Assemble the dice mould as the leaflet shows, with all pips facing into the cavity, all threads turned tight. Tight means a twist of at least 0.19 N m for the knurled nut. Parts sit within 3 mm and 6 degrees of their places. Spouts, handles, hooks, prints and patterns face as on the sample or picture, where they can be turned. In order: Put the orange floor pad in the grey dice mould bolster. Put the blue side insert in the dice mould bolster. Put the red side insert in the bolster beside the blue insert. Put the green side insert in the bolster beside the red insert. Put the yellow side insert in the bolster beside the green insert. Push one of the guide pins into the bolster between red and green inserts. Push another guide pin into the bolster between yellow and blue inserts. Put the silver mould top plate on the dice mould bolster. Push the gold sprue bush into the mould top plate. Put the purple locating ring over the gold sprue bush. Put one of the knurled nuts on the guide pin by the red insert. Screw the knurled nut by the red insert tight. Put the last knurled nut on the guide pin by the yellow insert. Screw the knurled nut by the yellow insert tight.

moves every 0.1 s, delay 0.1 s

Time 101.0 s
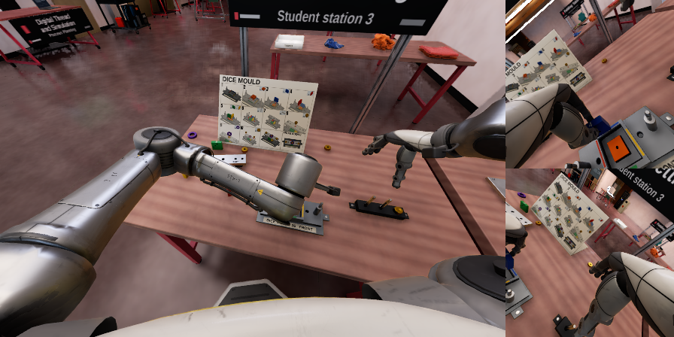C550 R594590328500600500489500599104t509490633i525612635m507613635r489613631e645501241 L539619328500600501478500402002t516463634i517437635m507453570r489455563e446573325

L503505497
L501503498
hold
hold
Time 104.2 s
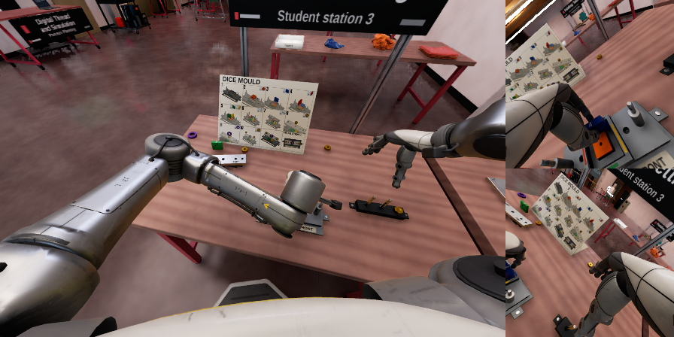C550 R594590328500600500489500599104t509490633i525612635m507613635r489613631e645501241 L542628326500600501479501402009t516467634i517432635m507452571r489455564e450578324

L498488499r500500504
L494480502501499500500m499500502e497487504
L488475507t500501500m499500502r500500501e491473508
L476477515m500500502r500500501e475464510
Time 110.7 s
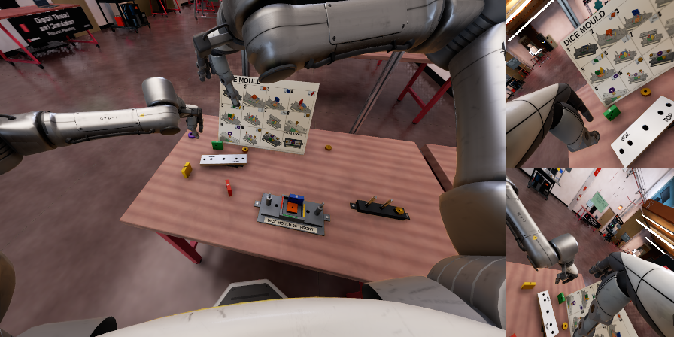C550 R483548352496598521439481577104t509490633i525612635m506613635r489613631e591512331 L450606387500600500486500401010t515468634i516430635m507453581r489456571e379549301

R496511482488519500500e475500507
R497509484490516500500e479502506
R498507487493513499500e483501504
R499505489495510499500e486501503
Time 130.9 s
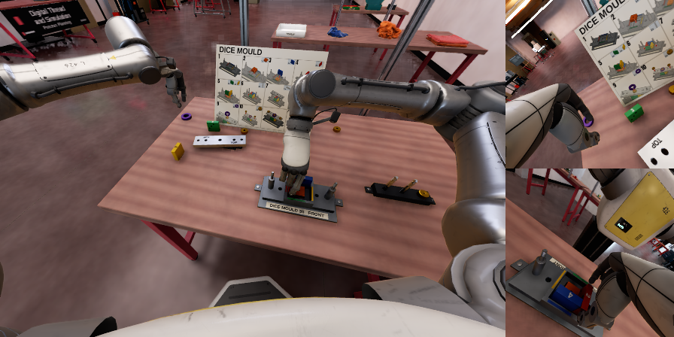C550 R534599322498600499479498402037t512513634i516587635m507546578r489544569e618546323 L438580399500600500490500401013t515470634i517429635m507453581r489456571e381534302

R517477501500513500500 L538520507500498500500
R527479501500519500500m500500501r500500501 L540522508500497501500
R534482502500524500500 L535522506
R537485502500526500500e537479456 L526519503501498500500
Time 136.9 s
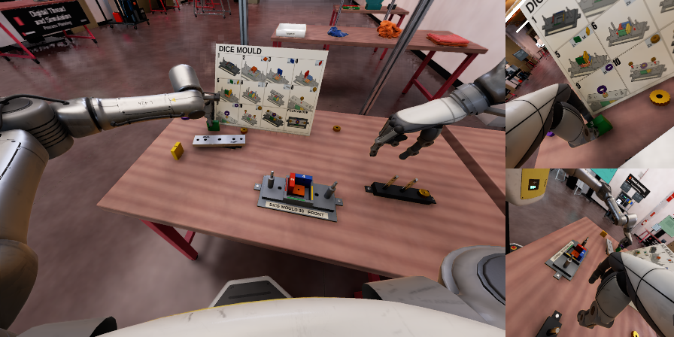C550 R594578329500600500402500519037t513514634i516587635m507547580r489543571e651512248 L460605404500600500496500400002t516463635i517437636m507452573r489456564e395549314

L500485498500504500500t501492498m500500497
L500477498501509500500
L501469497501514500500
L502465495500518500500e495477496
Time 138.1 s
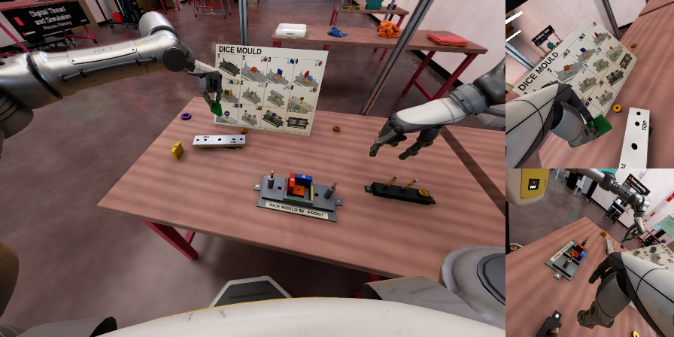C550 R594578329500600500402500519037t513514634i516587635m507547580r489543571e651512248 L471576391499600501431500428002t516463635i517437636m507452570r489455562e390533310

L525499469499529500500e508504506
L525500469499529499500e510503507
L525500468499529500500e513505509
L525499468499530500500
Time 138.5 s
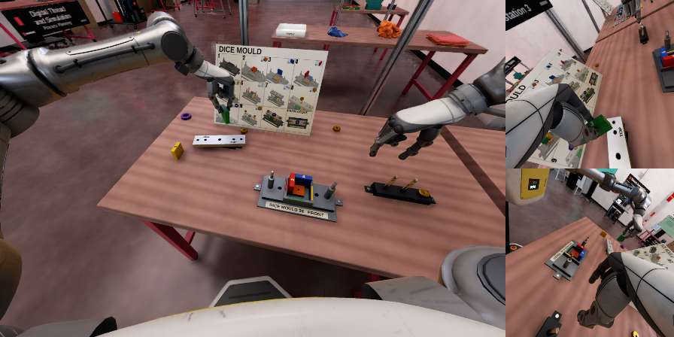C550 R594578329500600500402500519037t513514634i516587635m507547580r489543571e651512248 L481575379500600501408500461002t516463635i517437636m507452570r489455562e392534312

L525500468499531500500
L525501469498531500500
L525500469499531500500
L525500468499530500500
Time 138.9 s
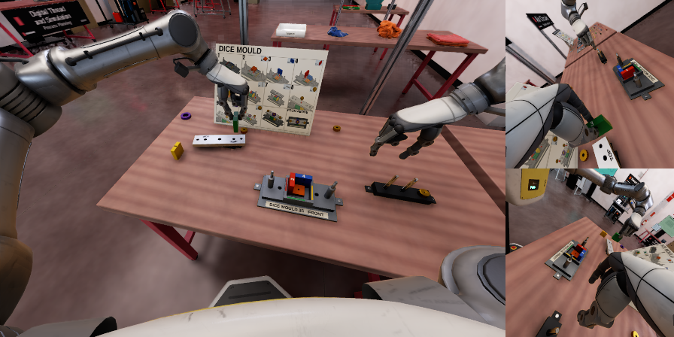C550 R594578329500600500402500519037t513514634i516587635m507547580r489543571e651512248 L492575366500600501400500504002t516463635i517437636m507452570r489455562e399537316

L525500468499530500500e529504514
L525500468499531501500
L525499468499530501500
L525500468499530500500t500491498i501509497r500499499
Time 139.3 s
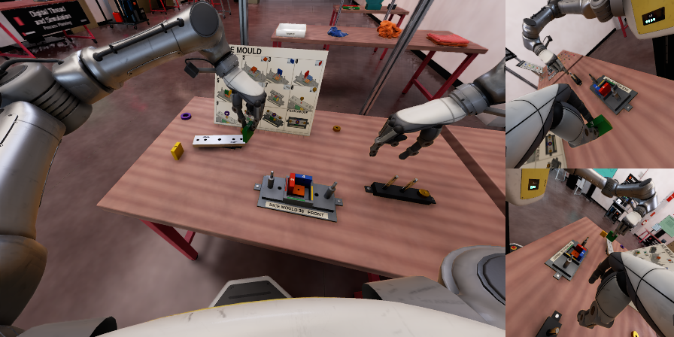C550 R594578329500600500402500519037t513514634i516587635m507547580r489543571e651512248 L504576352500600501414500551002t516463635i517437636m507452570r489455562e413539323

L524499469500529500500t500492498
L524500469500529500500t500491497
L525499469500528501500t500491497e540499508
L525499469500527501500t500491497e541498507
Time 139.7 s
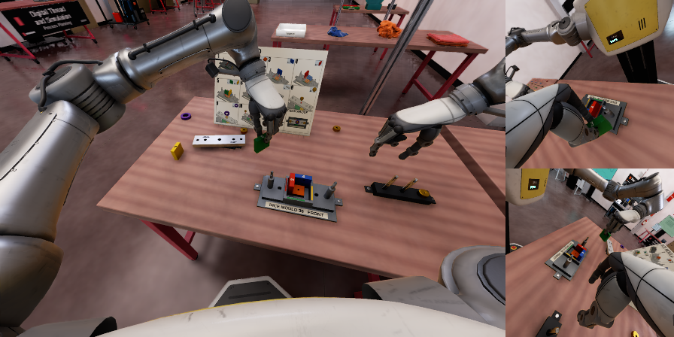C550 R594578329500600500402500519037t513514634i516587635m507547580r489543571e651512248 L514576340501600501443500582002t516463635i517438636m507452570r489454561e428540327

L525499469499527500500t500491498e541499505
L524500469499526500500t500491498
L524502468500525500500t500491498
L524503469500524500500t500491497e541498500
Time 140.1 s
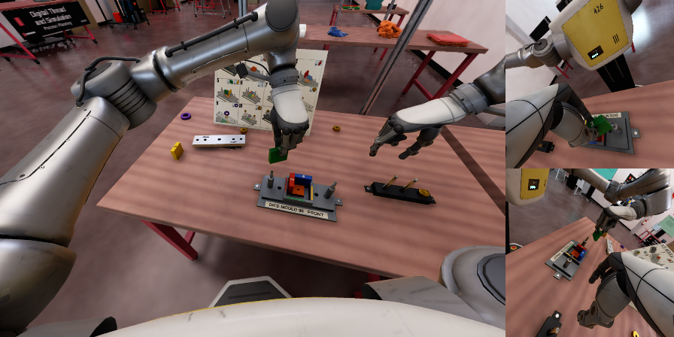C550 R593578329500600500402500519037t513514634i516587635m507547580r489543571e651512248 L525576327500600500478500598002t516463635i517438636m507452570r489454561e444540329

L523507471500522500500t500491497e538490498
L520512474500520500500t500491497e533482496
L515515480500516500500t500491498e527486496
L509515486500512500500t500491498e519497497
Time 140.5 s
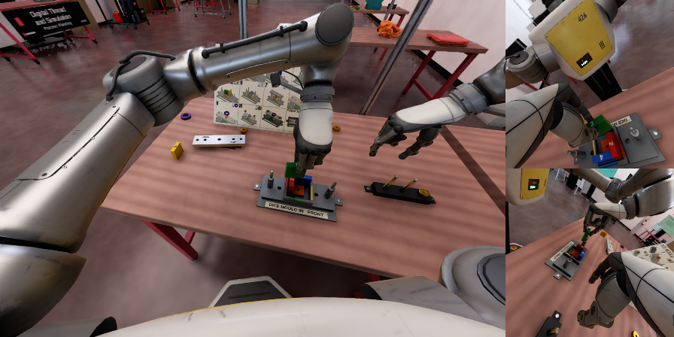C550 R593578329500600500402500519037t513514634i516587635m507547580r489543571e650512248 L534579317500600500506500600002t516463634i517438636m507452570r489454561e455536328

L505514492500509500500t500491498
L501511496500505499500t500491497
L500506498500502499500t500491497
L499503499t500491497
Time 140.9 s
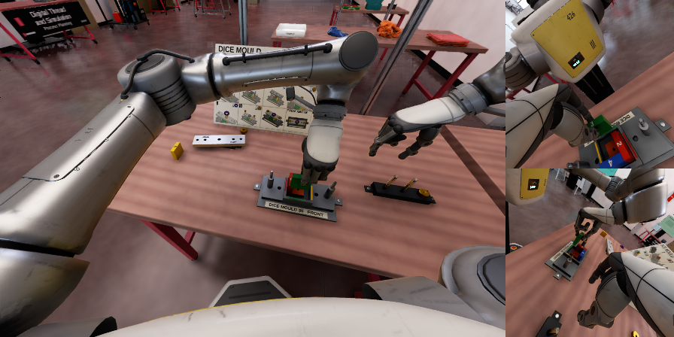C550 R593578329500600500402500519037t513514634i516587635m507547580r489543571e650512248 L537585314500600500520500598002t516463635i517438636m507452570r489454561e460537327

Lt500491498
Lt500491498
Lt500491498
Lt500491497
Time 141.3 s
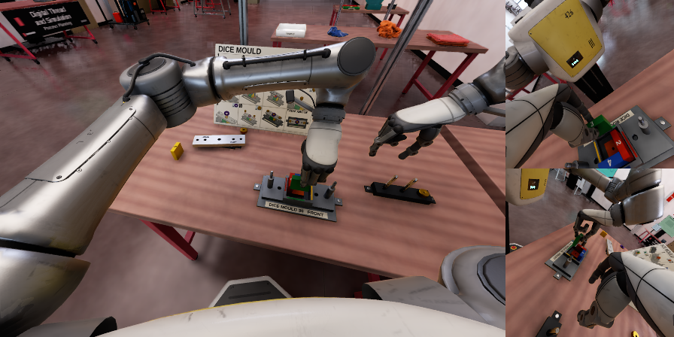C550 R593578329500600500402500519037t513514634i516587635m507547580r489543571e650512248 L537586314500600500520500598002t516463635i517438636m507452570r489454561e460538328

Lt500491497
Lt500491497
Lt500491498
Lt500491498
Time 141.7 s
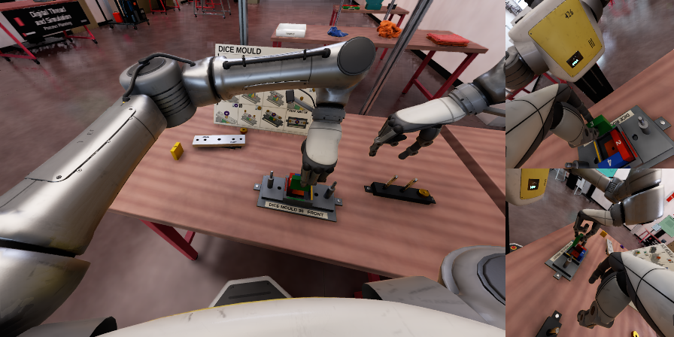C550 R593578329500600500402500519037t513514634i516587635m507547580r489543571e650512248 L537586314500600500520500598002t516463634i517438636m507452570r489454561e460538328

Lt500491498
Lt500491497
Lt500491497
Lt500491497
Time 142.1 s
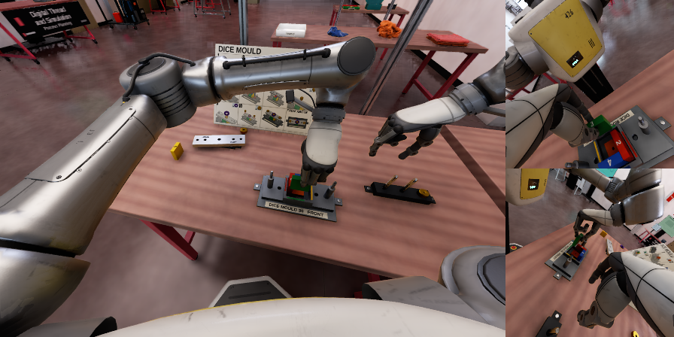C550 R593578329500600500402500519037t513514634i516587635m507547580r489543571e650512248 L537586314500600500520500598002t516463635i517438636m507452570r489454561e460538328

Lt500491498
Lt500491498
L499499498500500501500t500491498
L500500498499500503500t500491497
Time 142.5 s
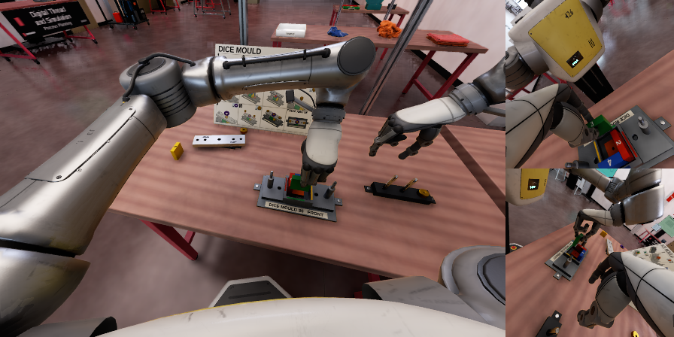C550 R593578329500600500402500519037t513514634i516587635m507547580r489543571e650512248 L537586314500600500520500598002t516463635i517438636m507452570r489454561e461538328

L501501498499500503500t500491497
L500504498499500502500t500491497e508496499
L499506498t500491498e504494499
L498509499t500491498e502494499
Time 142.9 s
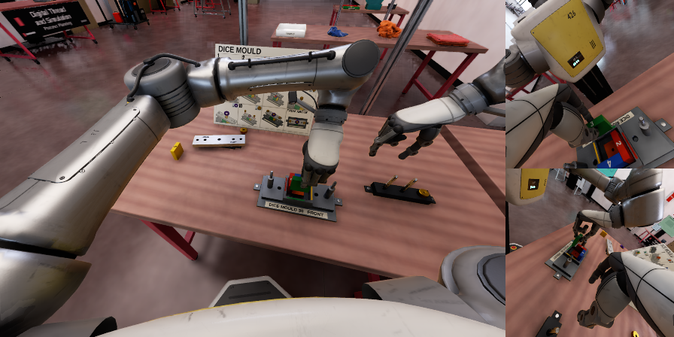C550 R593578329500600500402500519037t513514634i516587635m507547580r489543571e650512248 L537588313497600498520502598002t516463634i517438636m507452570r489454561e462537327

L499511499t500491498e502498499
L499511500t500491497e503504500
L500511500t500491497e502508500
L499511499t500491497
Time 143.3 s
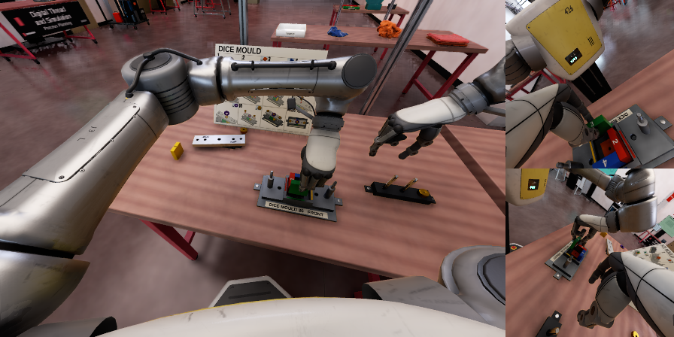C550 R593578329500600500402500519037t513514634i516587635m507547580r489543571e650512248 L537592313497600498520502598002t516463635i517438636m507452570r489454561e463536327

L499509499t500491498
L499508499t500491498
L499507499t500491498
L498507499t500491497
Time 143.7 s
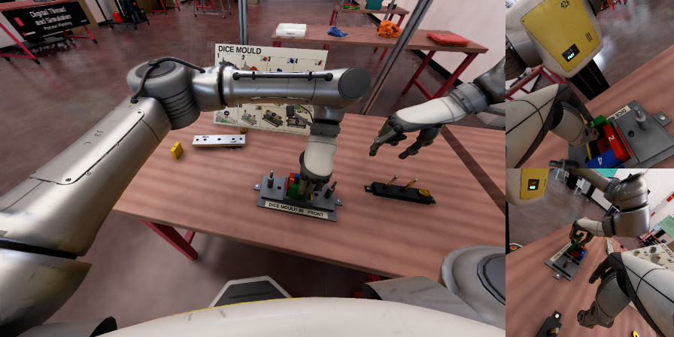C550 R593578329500600500402500519037t513514634i516587635m507547580r489543571e650512248 L537597314497600498520502598002t516463635i517438636m507452570r489454561e463539327

L497506500t500491497
L498506500t500491497
L498504499t500491498
Lt500491498
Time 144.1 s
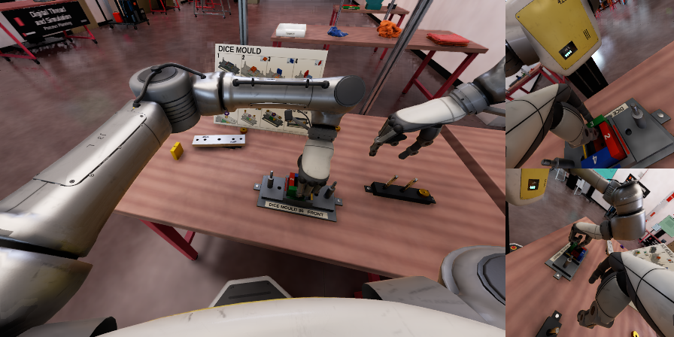C550 R593578329500600500402500519037t513514634i516587635m507547580r489543571e650512248 L537599314497600498520502598002t516463634i517438636m507452570r489454561e463541327

L499500499t500491498
Lt500491497
Lt500491497
Lt500495499i501505499
Lt500499500i500501500
Lt500501500i500499500
hold
Lt500501500i500499500
Lt500501500i500499500
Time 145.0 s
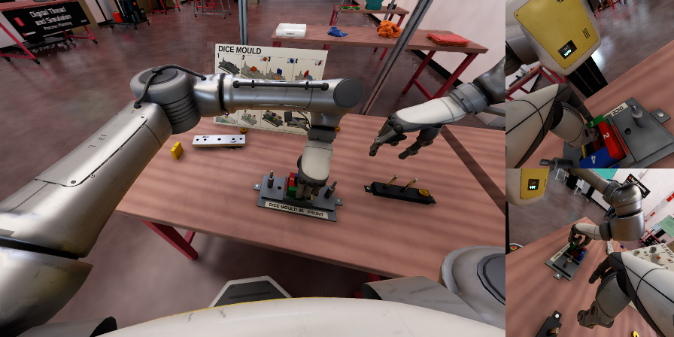C550 R593578329500600500402500519037t513514634i516587635m507547580r489543571e650512248 L537600314497600498520502598005t516465635i517436636m507452570r489454561e463541327

Lt499505500i499495500
Li499494499m500501505r500501504
Lt499503500m500500505r500502507
Lt500500499i500498500m500500504r500502507
L499497498m499500502r500501505
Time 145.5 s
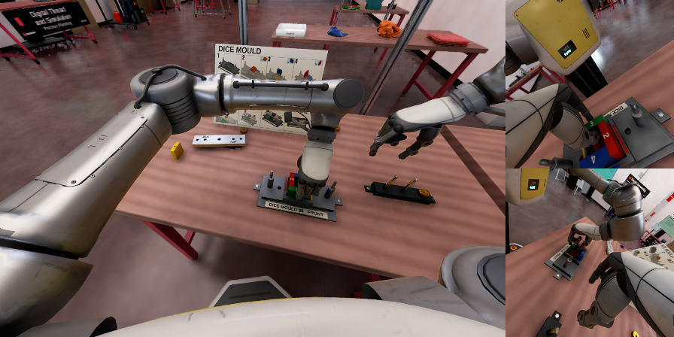C550 R593578329500600500402500519037t513514634i516587635m507547580r489543571e650512248 L537600314497600498520502598012t515469635i516430635m507453574r489456567e463541327

L499492498t500499500m499500502r500500503
L498484499500499500500t500502500i500498500m500500502r500500502
L496474501500497500500m500500502e495483499
L488468505500493500500m500500502
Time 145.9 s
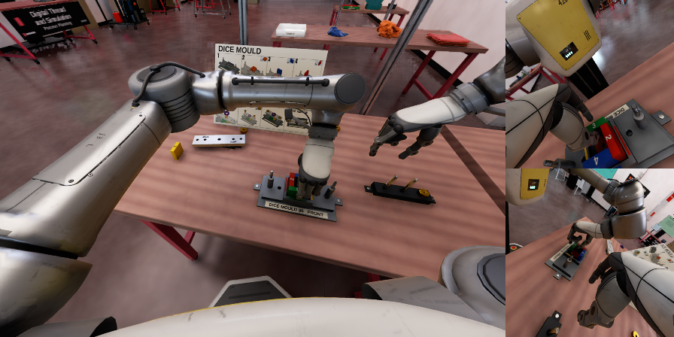C550 R593578329500600500402500519037t513514634i516587635m507547580r489543571e650512248 L536596314497600498519502598012t515470634i517429636m507453576r489456571e461537327

L475468511501488500500m500500502
L462474517500484500500m500500502
L454483521500482499500m500500502e445490501
L450492523500481500500m500500502e443494498
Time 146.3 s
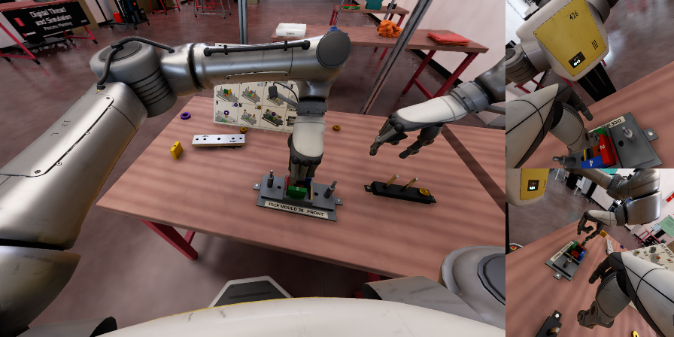C550 R593577329499600500402500519037t513514634i516587635m507547580r489543571e650512248 L527584318497600499504501600014t515471634i517428636m507453578r489456571e449532328

L450497524500480500500e444498495
L450499524500479500500e444500491
L450499524500478500500e444501487
L450499523500478500500e447501484
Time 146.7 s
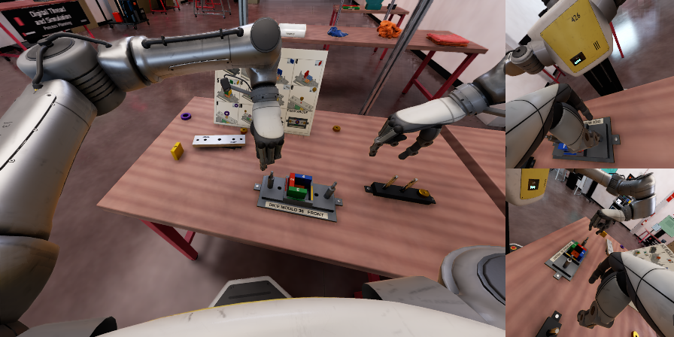C550 R593578329499600500402500519037t513514634i516587635m507547580r489543571e651512248 L507583329499600498475501597014t515471634i517428636m507453580r489456571e424530325

L449499523501478500500e450501482
L449499523501477500500e452499479
L450499524501477500500e457498478
L450499524500477500500e461498477
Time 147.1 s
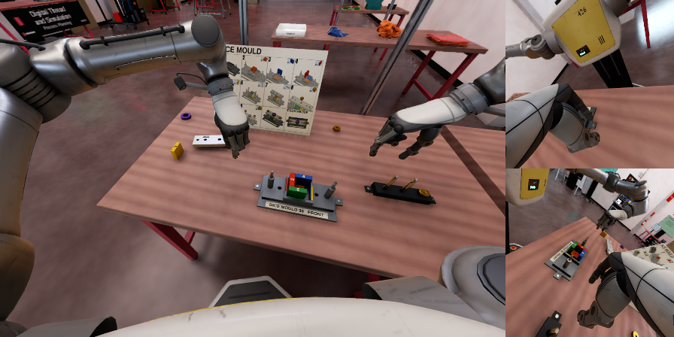C550 R594578329499600500402500519037t513514634i516587635m507547580r489543571e651512248 L486583339500600499445501584014t515471634i517428636m507453580r489456571e402530317

L450499524500478500500e465499477
L450499524501478500500
L450499523501479501500
L449500523501479501500
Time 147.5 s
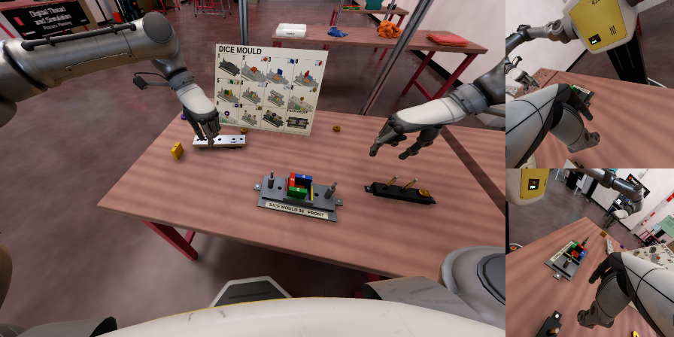C550 R594578329499600500402500519037t513514634i516587635m507547580r489543571e651512248 L463583350500600499419501558014t515471634i517428636m507453580r489456571e384530305

L450501523501480500500e479500481
L452506523501481500500e482501482
L456512521501483501500e487503487
L464517516501486501500
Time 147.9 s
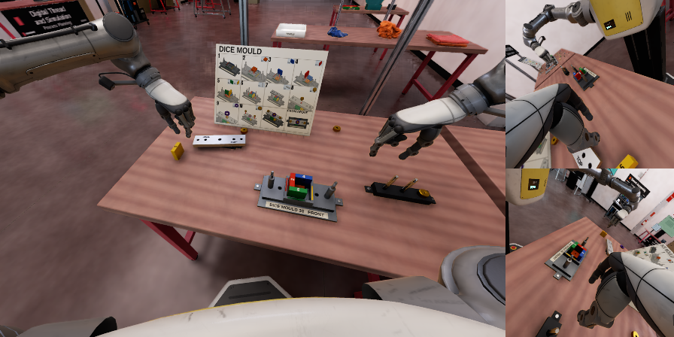C550 R594578329500600500402500519037t513514634i516587635m507547580r489543571e651512248 L445584359501600500407501536014t515471634i517428636m507453580r489456571e377530299

L476520511501490500500
L486520505501493500500
L494516502501495501500
L498510499
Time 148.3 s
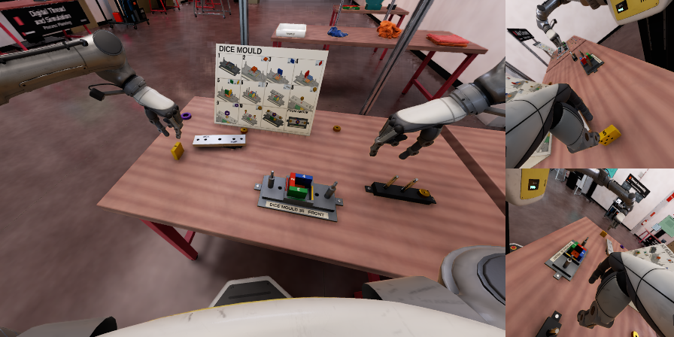C550 R594578329500600500402500519037t513514634i516587635m507547580r489543571e651512248 L434592365500600500402500520014t515471634i517428636m507453580r489456571e374533295

L500505499500499500500
L500502499
hold
hold
